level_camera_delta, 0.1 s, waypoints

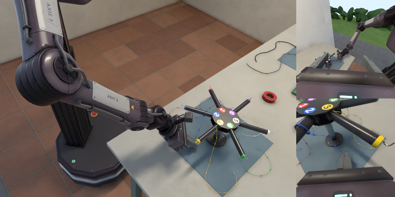R 202 697 421, 74 67 -3, -3 -1 -100, 0. L 181 237 777, -30 36 -88, -94 3 33, 110. Camera 1547, 4 74 67, 100 -5 0

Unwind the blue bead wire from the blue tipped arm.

R456491555502499500501 L499500499500500500500
